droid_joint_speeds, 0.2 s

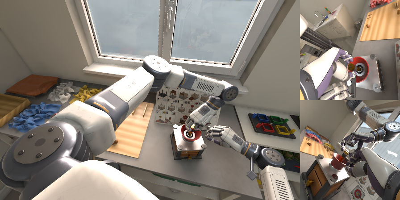R joints 32 7 -28 64 102 -69 -87, 551 66 183, 0 72 -70, 0 70 72, 2, tips 15 38 124, 21 55 126, 4 55 126, -12 56 122, -27 58 109. L joints 87 17 -109 62 113 -105 -154, 533 152 215, -1 0 -100, 95 -31 -1, 34, tips 16 -22 124, 24 -71 125, 6 -71 125, -10 -40 62, -21 -40 57. Torso joints 888. Base. Camera 111 57 753, 53 49 -69, 68 -74 0

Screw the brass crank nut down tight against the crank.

[0.01, -0.01, 0.00, -0.02, 0.00, 0.00, 0.00, 0.98, 0.000, 0.000, 0.000, 0.000, 0.000, 0.000, 0.000, 0.000, 0.000, 0.000, 0.000, 0.000, 0.000, 0.000, 0.000, -0.01, 0.01, 0.02, -0.01, 0.02, 0.01, 0.05, 0.65, -0.003, -0.005, 0.000, 0.000, 0.000, 0.000, 0.000, 0.000, 0.000, 0.000, 0.000, 0.007, -0.001, 0.002, 0.006, 0.000, 0.000, 0.000, 0.00]
